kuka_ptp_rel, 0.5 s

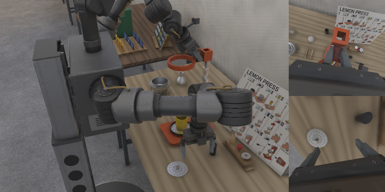R joints 98 32 -116 131 -69 -9 -85, 392 -222 86, 1 0 -100, 100 1 1, 110. L joints 143 -1 -106 116 -70 12 30, 479 21 391, 55 5 -83, 9 -100 0, 22. Torso joints 657. Base. Camera 24 -1080 973, 16 82 -54, 97 -23 -6

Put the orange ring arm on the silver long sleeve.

R: GRIP(110.0)
L: PTP_REL {A1 -3.23, A2 -1.56, A3 -1.20, A4 2.60, A5 0.16, A6 -4.38, A7 4.10}
L: GRIP(0.0)
